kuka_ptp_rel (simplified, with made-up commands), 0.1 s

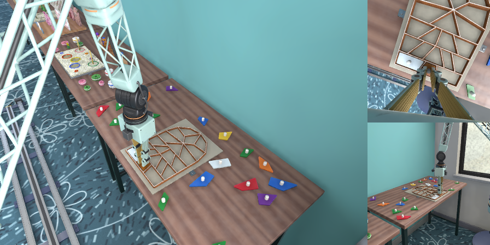R joints -29 41 128 0 11 15, 548 291 48, -1 0 -100, 23 -97 0, 13. Torso joints 154. Base. Camera 278 -363 863, 45 60 -66, 80 -60 0

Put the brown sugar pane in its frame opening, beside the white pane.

PTP_REL {A1 -0.04, A2 0.15, A3 0.08, A4 -0.38, A5 -0.35, A6 0.17}
GRIP(29.5)
